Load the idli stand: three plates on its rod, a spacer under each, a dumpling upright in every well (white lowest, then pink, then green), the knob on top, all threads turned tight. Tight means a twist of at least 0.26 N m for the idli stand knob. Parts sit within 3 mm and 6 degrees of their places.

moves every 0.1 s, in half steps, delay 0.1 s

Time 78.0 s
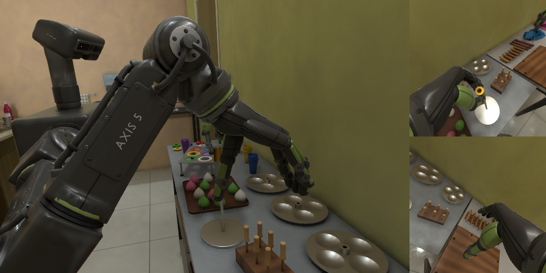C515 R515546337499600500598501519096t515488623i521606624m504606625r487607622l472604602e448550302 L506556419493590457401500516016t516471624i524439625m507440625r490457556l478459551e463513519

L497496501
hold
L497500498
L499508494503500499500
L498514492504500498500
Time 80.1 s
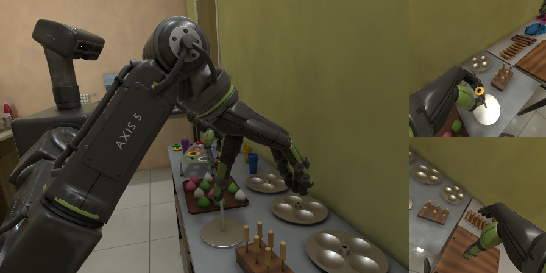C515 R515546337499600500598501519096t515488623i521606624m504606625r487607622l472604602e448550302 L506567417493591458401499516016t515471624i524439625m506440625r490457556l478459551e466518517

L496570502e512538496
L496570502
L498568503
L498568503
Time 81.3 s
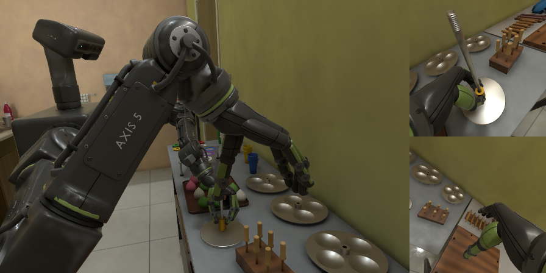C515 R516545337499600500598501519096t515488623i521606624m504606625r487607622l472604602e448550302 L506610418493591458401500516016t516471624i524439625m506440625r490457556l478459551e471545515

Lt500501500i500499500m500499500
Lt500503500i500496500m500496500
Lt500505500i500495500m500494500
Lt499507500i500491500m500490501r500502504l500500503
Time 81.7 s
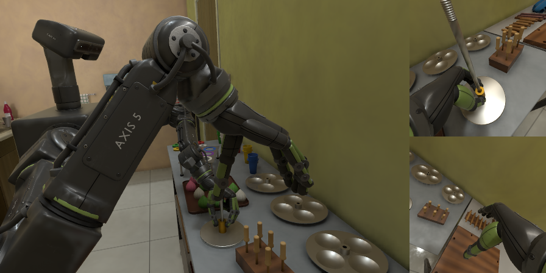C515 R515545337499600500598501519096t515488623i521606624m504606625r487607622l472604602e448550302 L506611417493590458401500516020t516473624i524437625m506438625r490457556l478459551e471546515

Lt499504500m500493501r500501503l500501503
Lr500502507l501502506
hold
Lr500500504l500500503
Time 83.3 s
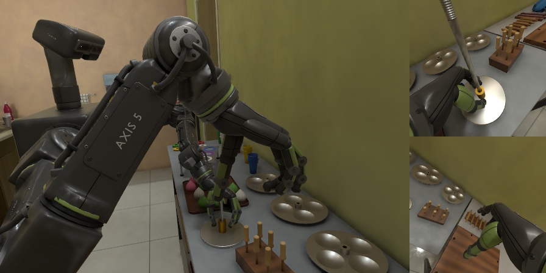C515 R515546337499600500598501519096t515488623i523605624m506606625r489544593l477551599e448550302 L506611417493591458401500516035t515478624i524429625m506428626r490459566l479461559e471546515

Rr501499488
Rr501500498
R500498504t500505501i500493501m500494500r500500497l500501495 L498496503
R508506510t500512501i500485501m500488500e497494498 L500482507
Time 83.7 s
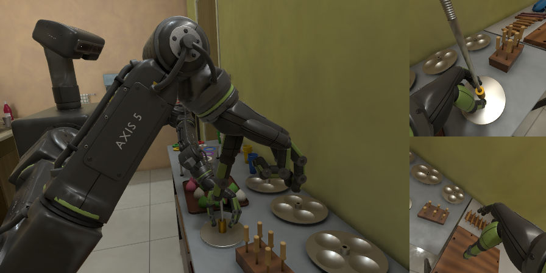C515 R516546338499600500598501519096t515488623i523605624m506606625r490540569l479538563e448550302 L506611417493591458401500516035t515478624i524429625m506428626r490459566l479461559e471546515

R519514519500498500500t500513501i501486501m500488500e497490498 L502466515
R536528530t500513500i501489500m500488500e522506509 L504456538
R550540541500496500500t500512500i500489500m500488500 L505452564500498500500
R559550549500494500500t500513500i500489500m500488500 L497452583504492500500
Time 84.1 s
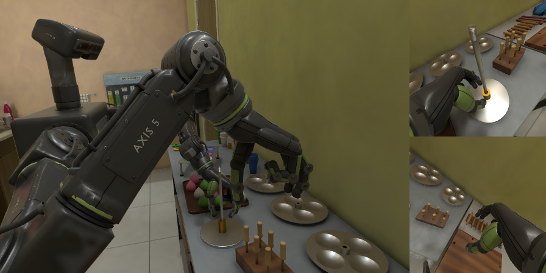C515 R522551342499600500598501521070t515504624i524588626m506591625r490540566l478539560e450549302 L507605423493591458401500516035t515478624i524429625m506428626r490459566l479461559e469541518

R564550552501494498500t500513500i500489500m501488500 L487448591507488500500e458450559
R564554552t500511500i500489500m501488500 L479454593510484499500e453450560
R562556551498496499500t500509500i500494500m500490500 L476454594512482500500e449454555
R564556552498494499500t500502500i500495500m500495500 L475454596512482500500e442458555
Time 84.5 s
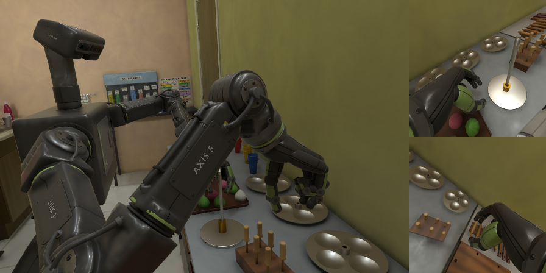C515 R536563353499600501597501524040t515519624i524573626m507575625r490540566l478539560e462558310 L505595443498593463400500506035t515478624i524429625m506428626r490459566l479461559e460532532

R564554552501494498500t500503500m500497500 L476454598512482500500
R564554552501496498500t500501500i500497500 L478454599513482501500
R564554552499496497500t500509499i499495499m500495499r500501498l501500498e545536559 L479454598513482501500
R566554553499496497500t500501500i500501500m500499500r500501500l501500500e545534564 L477454597512482500500
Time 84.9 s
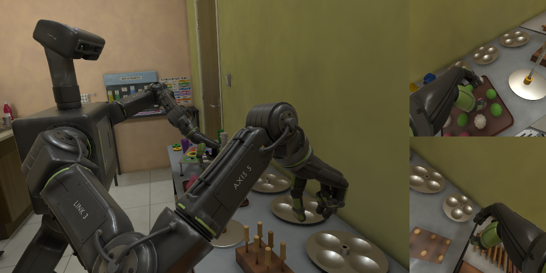C515 R550575364499600500596501528033t515522624i524569626m507570625r490540566l478539560e472565320 L500585464502596471400500492035t515478624i524429625m506428626r490459566l479461559e446524544

R564554552500494500500i500502500m500501500 L477454597512484500500
R565554550500494500500r500500501l500500501 L479454598513484501500e424486535
R565554550501496498500t500499500 L480454596512482503500e427490530
R565554550501496498500 L480454596511482505500e429498526
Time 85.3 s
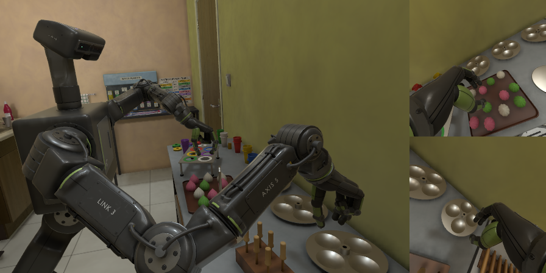C515 R564588375498600500595502532032t515523624i524570625m507570625r490540566l479539560e481570334 L496575485505598480402501479035t515478624i524429625m506428626r490459566l479461559e429521553

R563554549499496497500 L480454596511482505500e431504523
R556558542499496497500 L480454596512482503500
R545558533501496498500 L478454595512482503500
R526548519 L479454593511482505500
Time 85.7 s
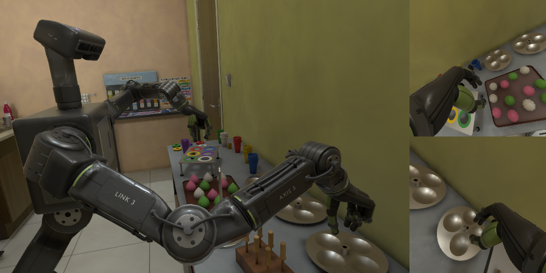C515 R578600385498600500593502535032t515523624i524570625m507571625r490540566l479539560e488571347 L492566507504599489406500466035t515478624i524429625m506428626r490459566l479461559e413522558

R508534505 L479454593511482505500
R499518497 L480456589511482505500
R498504496 L482458581511484505500
L487468563510488504500
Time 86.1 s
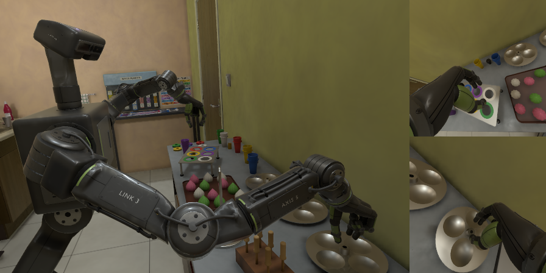C515 R580607387499600500593501536032t515523624i524570625m507571625r490540566l479539560e489572352 L487557527502600497412500453035t515478624i524429625m506428626r490459566l479461559e403526561

L492480540506492501500
L496490518
hold
hold
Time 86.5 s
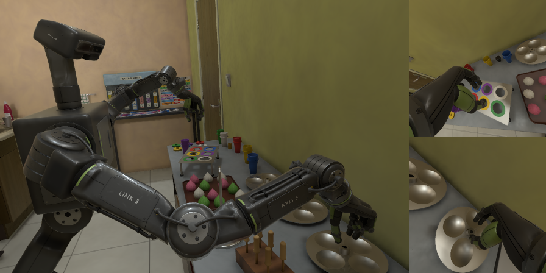C515 R580607387499600500593501536032t515523624i524570625m507571625r490540566l479539560e489573352 L486553535501600500414501449035t515478624i524429625m506428626r490459566l479461559e401527561

hold
hold
hold
R497496498 L499498494
hold
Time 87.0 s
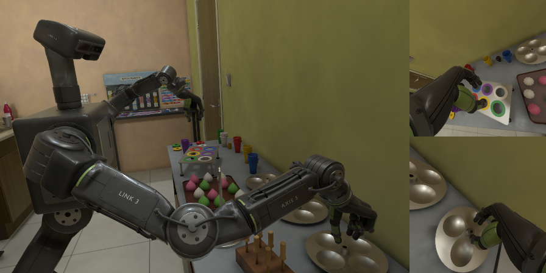C515 R580607387499600500593501536032t515523624i524570625m507571625r490540566l479539560e489573352 L486553535501600500414501449035t515478624i524429625m506428626r490459566l479461559e401527561

hold
hold
R496506495
R495516492
R497526493
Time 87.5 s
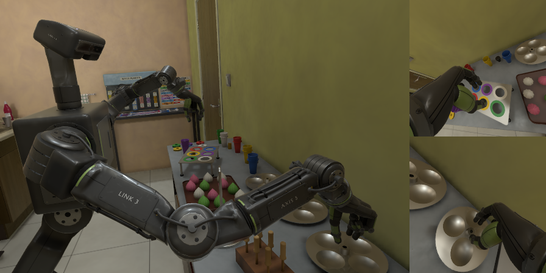C515 R580607387499600500593501536032t515523624i524570625m507571625r490540566l479539560e488573351 L486553535501600500414501449035t515478624i524429625m506428626r490459566l479461559e401527561

R498530496
R498526499
R498518499
R498508499
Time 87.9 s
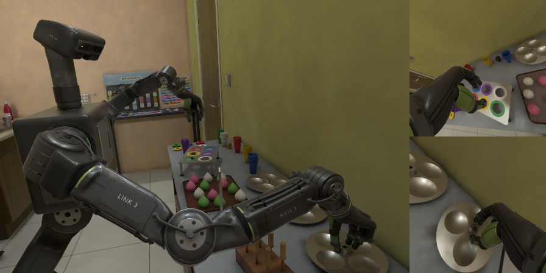C515 R579613386499600501593501536032t515523624i524570625m507571625r490540566l479539560e487575351 L486553535501600500414501449035t515478624i524429625m506428626r490459566l479461559e401527561

hold
hold
Rt500505500i500495500m500495500
hold
Rt500505500i500494500m500495500
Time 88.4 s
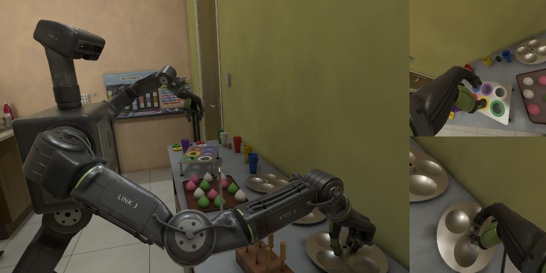C515 R579615386499600500593501536030t515524624i524569626m507569625r490540566l479539560e487576352 L486553535501600500414501449035t515478624i524429625m506428626r490459566l479461559e401527561

Rt500504500i500501500m500495500
Rt500499500m500495500
Rm500495500
Rt500503499i500497499m500499499
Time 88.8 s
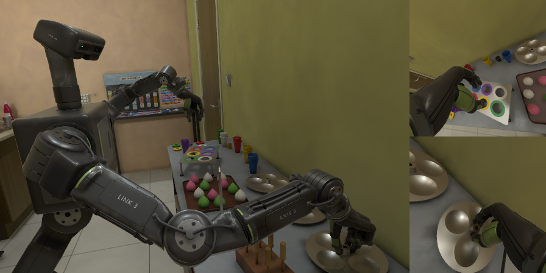C515 R579615386499600500593501536021t515529624i524567626m507563625r490540566l479539560e487576352 L486553535501600500414501449035t515478624i524429625m506428626r490459566l479461559e401527561

Rt501509498i500494499m500498498r500500498l500500498
Rr500500497l501500497
Rt500506499m499496499r500500497
Rt500506498i499497499m499495498r500500497l501501497
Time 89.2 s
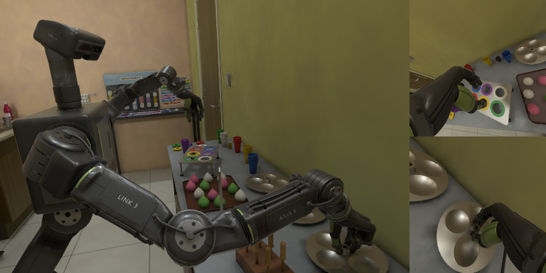C515 R579615386499600500593501536017t516531624i524563625m507562625r490540565l479539558e487576352 L486553535501600500414501449035t515478624i524429625m506428626r490459566l479461559e401527561

Rt500508498i499496499m499494498r500500497
Rt500510498r500500497l500500498
R497494498r500500497l500500498
R496480500t500510497i500496499m500494498l500500498
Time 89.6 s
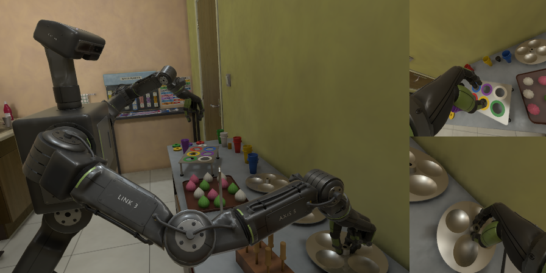C515 R579615386499600500593501536016t515531624i523563625m506562625r490540561l479540555e487576352 L486553535501600500414501449035t515478624i524429625m506428626r490459566l479461559e401527561

R494462501t500510497i499495499m500493498r500501497l500501498
R482438505501502498500t500511497i499494499l500501498
R465420511t500512497i499494498m500492497l500501498
R453410515500502500500t500514496i499493498m500491496r500501499
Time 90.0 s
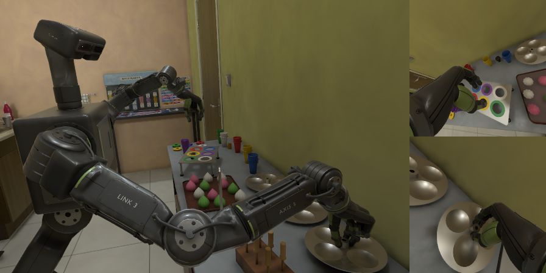C515 R578608387499600501594500535016t515531624i523563625m506561625r490541558l479541552e487575350 L486553535501600500414501449035t515478624i524429625m506428626r490459566l479461559e401527561

R446408518500502500500t500516495i499493498l500501499
R443408519500502500500i499493498r499501499
R443408519500504500500r499501499
R443408519
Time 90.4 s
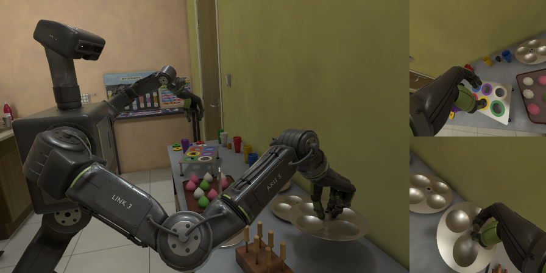C515 R567589390500600500594500534015t515531624i523562625m506561625r490542557l478542551e486572345 L486553535501600500414501449035t515478624i524429625m506428626r490459566l479461559e401527561

R442408518499502502500
R442408518499502502500
R443408519
R445412520502502501500e517456506
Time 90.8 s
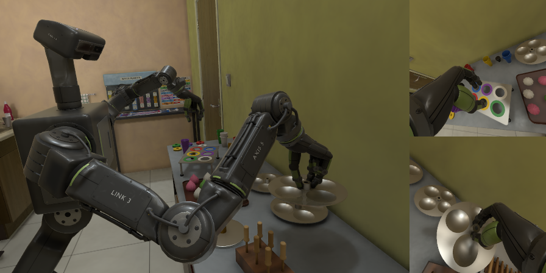C515 R555570394500600500595500532015t515531624i523562625m506561625r490542556l478542551e488566344 L486553535501600500414501449035t515478624i524429625m506428626r490459566l479461559e401527561

R451420519e513444494
R462440512499502502500e509442486
R475460506e505456489
R487478501e501478494
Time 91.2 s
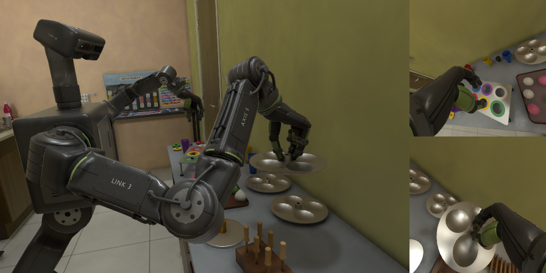C515 R545554398500600500595500530015t515531624i523562625m506561625r490542556l478542551e491556343 L486553535501600500414501449035t515478624i524429625m506428626r490459566l479461559e401526561

Re501490498
hold
hold
B500501499
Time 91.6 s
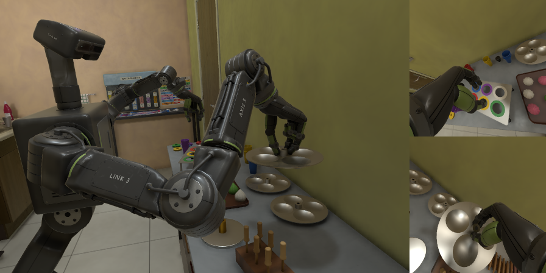C515 R544552398500600499595501530015t515531624i523562625m506561625r490542556l478542551e491553342 L486553535501600500414501449035t515478624i524429625m506428626r490459566l479461559e401527561

B498506492
B496517479
B494530465
B492541452
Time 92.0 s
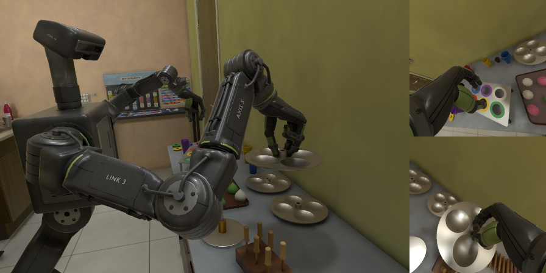C515 R542552396499600500596501527015t515531624i523562625m506561625r490542556l478542551e487553342 L488553534501600501413501451035t515478624i524429625m506428626r490459566l479461559e403527564

B490549443
B489555436
B489557433
B490555434
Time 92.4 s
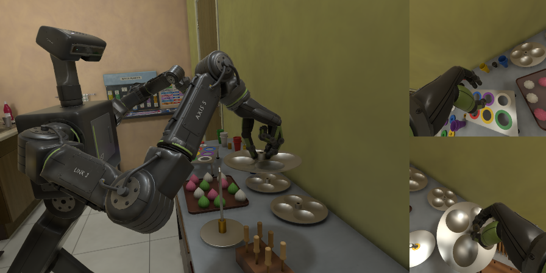C515 R527552394500600500599500511015t515531624i523562625m506561625r490542556l478542551e465553349 L496553539501600500406501466035t515478624i524429625m506428626r490459566l479461559e418527581

R500500496 B491551438
B492544447
B493535458
B495524471
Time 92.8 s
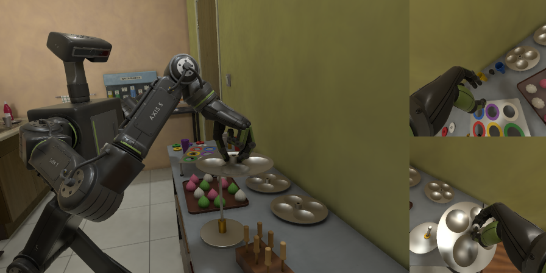C515 R512552392499600500600501493015t515531624i523562625m506561625r490542556l478542551e441553359 L508553540501600500401501484035t515478624i524429625m506428626r490459566l479461559e439526595

B497512485
hold
hold
hold
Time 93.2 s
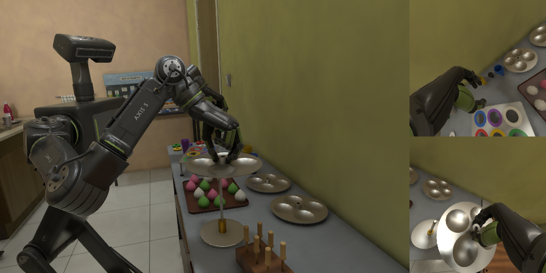C515 R507552392499600500599500487015t515531624i523562625m506561625r490542556l478542551e434553363 L511553540501600500401501490035t515478624i524429625m506428626r490459566l479461559e446526599

hold
hold
hold
hold
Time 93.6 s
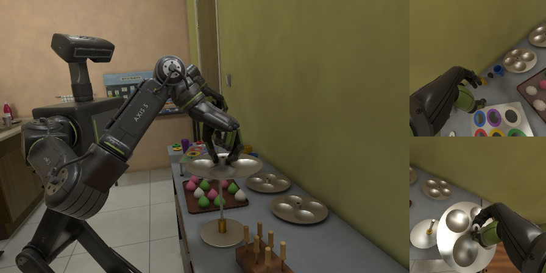C515 R507552391499600500599501487015t515531624i523562625m506561625r490542556l478542551e435553363 L511553539501600500401501490035t515478624i524429625m506428626r490459566l479461559e445527599

hold
R499508497
R503518499
R504522500500498500500
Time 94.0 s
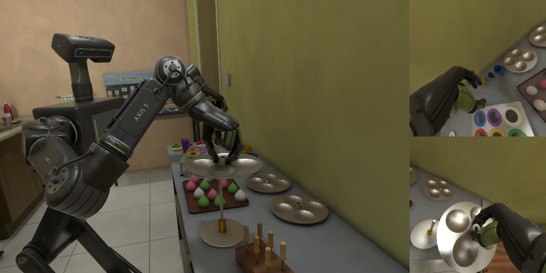C515 R507553392500600500599500487015t515531624i523562625m506561625r490542556l478542551e435553363 L511553540501600500401501490035t515478624i524429625m506428626r490459566l479461559e445527599

R504518500
hold
R498500499
hold
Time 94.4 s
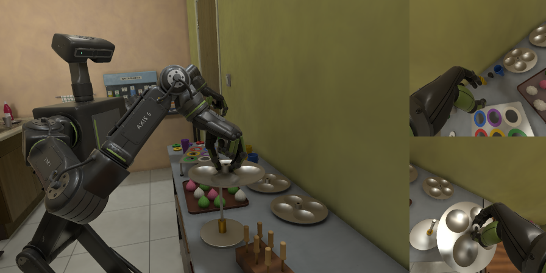C515 R508557392499600500599501488015t515531624i523562625m506561625r490542556l478542551e434556363 L511553540501600500401501490035t515478624i524429625m506428626r490459566l479461559e445527599

hold
R496498514
R495498535503500499500
R492498561
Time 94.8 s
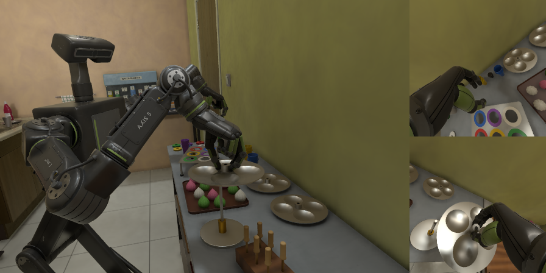C515 R508557394499600500599501488015t515531624i523562625m506561625r490542556l478542551e434556363 L511553540501600500401501490035t515478624i524429625m506428626r490459566l479461559e445527599

R489498581e523486517
R488498587e522476514
R488498580501500498500t499515495i499492497m500492497r500501499e523474517
R491502556e516484512
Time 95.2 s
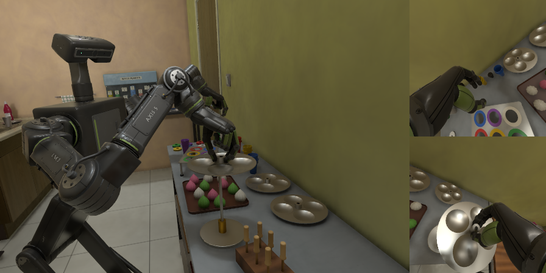C515 R506558411500600501599500488015t515531624i523562625m506561625r490542556l478542551e439554367 L511553540501600500401501490035t515478624i524429625m506428626r490459566l479461559e445527599

R494502532
R495508511
R497508501
R497510498
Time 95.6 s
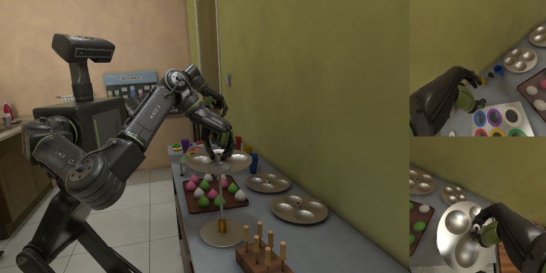C515 R506559417500600501599500488015t513531624i524561625m506561626r490543556l478542551e441552369 L511553540501600500401501490035t515478624i524429625m506428626r490459566l479461559e445527599

R498510499t502516495
R498510499
R497508498
R497502498
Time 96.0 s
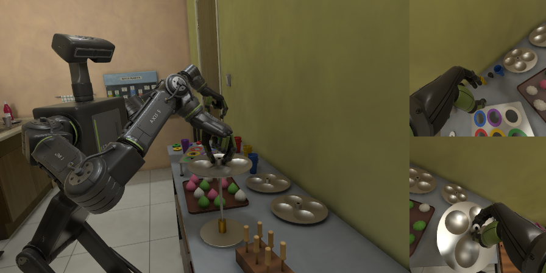C515 R506562417500600501599500488015t514531624i524561625m506561626r490543556l478542551e441554368 L511553540501600500401501490035t515478624i524429625m506428626r490459566l479461559e445527599

hold
hold
R498510499t502512497i499495499m500494498
R499526497t502510498i499496499m500496498
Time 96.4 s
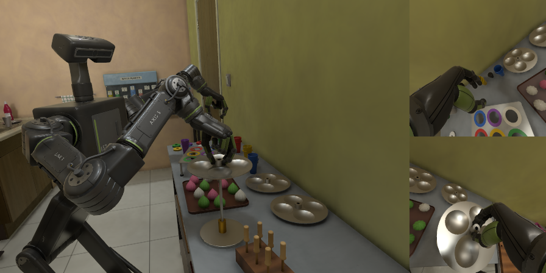C515 R506563417500600501599500488015t514531624i524561625m506561626r490543556l478542551e440554368 L511553540501600500401501490035t515478624i524429625m506428626r490459566l479461559e445527599

R499542494510500499500t502508498i499496499
R497550493523500498500t501508498m500497498
R497558493529500495500t501507498i499497499m500496499
R495562492531500496500r500500501
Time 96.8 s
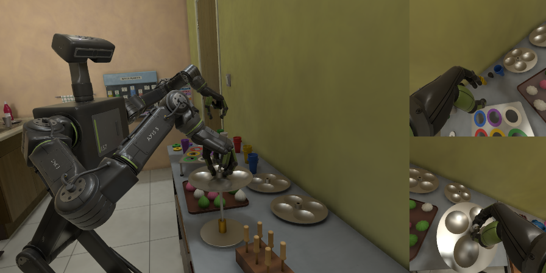C515 R506573417501599512599500488016t515530625i523562625m507561625r490543556l478542551e436561366 L511553540501600500401501490035t515478624i524429625m506428626r490459566l479461559e445527599

R497564493523500498500t500506498i500498499l501500501
R498566496513500499500m500498499l501499501
R498568499r500499501
R497568501501500498500t501506499m500498499l500499501
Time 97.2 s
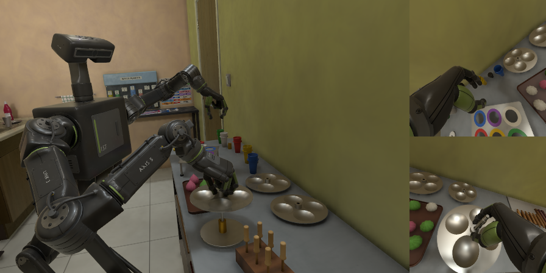C515 R506588417502597526599501488016t514530624i524562625m507561626r490543557l479541552e426572363 L511553540501600500401501490035t515478624i524429625m506428626r490459566l479461559e445527599

R498562499t501505499
R498554499r500500501
R498538499e488510500
R497524501t501504499i500498499
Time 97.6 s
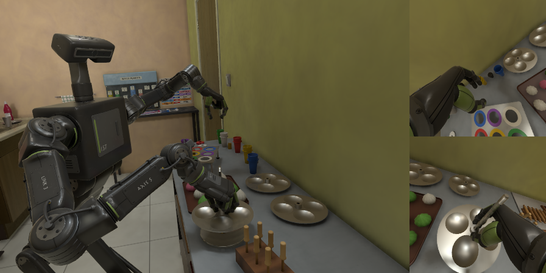C515 R506601417503597526599500488017t514530624i524562625m507561625r490542558l478541552e421578363 L511553540501600500401501490035t515478624i524429625m506428626r490459566l479461559e445527599

Rt500501500i500499500m500499500
R498496499t500499500i500501500m500501500r500500499
Rt500497500i500504500m500504500
Rt500495500i500505500m500506500
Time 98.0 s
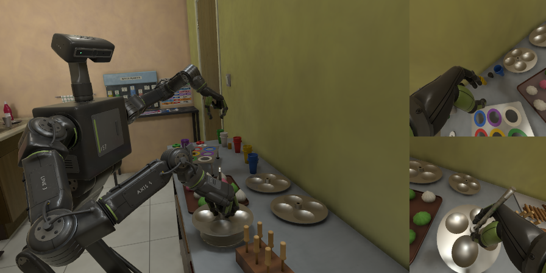C515 R506603417503597526599500488019t514529624i524563625m507562626r490542558l478541552e420578363 L511553540501600500401501490035t515478624i524429625m506428626r490459566l479461559e445526599

Rt500494500i500506500m500508500r500500502l500500502
Rt500496500
Rr500499506l501499505
R497494498t501500500
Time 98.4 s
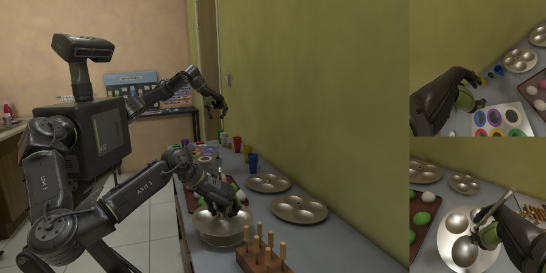C515 R506603417503597526599500488031t514523624i524569625m507570625r490542560l478541554e420578363 L511553540501600500401501490035t515478624i524429625m506428626r490459566l479461559e445526599

R495482492r500500503l501499504
R493468481r500500502l500500502
R484456462r500500502
R469458452500496500500t500493500i500508501m499507500l500500501
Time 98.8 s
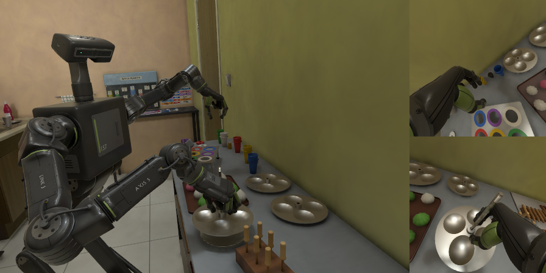C515 R505598414503597526599500488032t515523624i524570625m507570625r490541564l479539559e420577362 L511553540501600500401501490035t515478624i524429625m506428626r490459566l479461559e445526599

R438472475499488502500t500491500i500510501m499509500r500499501
R411488510499482502500i500508500
R405498539499480502500
R415500560499478502500
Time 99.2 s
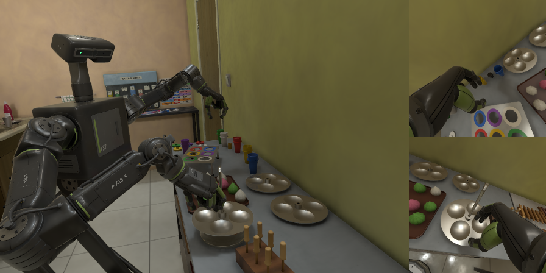C515 R491593411500597525600500497049t515515624i524579625m506579626r490540566l478539559e411572355 L511553539501600500401501490035t515478624i524429625m506428626r490459566l479461559e445527599

R449502581499478502500
R480502599499478502500
R504502606498478499500
R516502607498478499500
